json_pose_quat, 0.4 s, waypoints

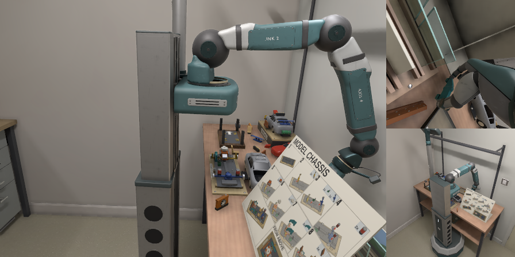R 448 -44 34, 1 32 -95, -94 -31 -12, 42, tips 15 7 124, 15 83 125, 6 44 66. Base. Camera 63 -844 539, -6 95 -32, 100 7 3
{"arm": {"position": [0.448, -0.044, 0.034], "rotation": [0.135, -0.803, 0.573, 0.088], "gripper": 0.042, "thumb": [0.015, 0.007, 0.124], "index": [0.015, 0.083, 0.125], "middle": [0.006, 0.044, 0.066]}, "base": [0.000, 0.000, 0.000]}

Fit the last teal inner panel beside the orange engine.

{"arm": {"position": [0.441, 0.013, 0.066], "rotation": [0.199, -0.884, 0.407, 0.116], "gripper": 0.027, "thumb": [0.016, 0.019, 0.124], "index": [0.016, 0.071, 0.125], "middle": [0.006, 0.045, 0.062]}}
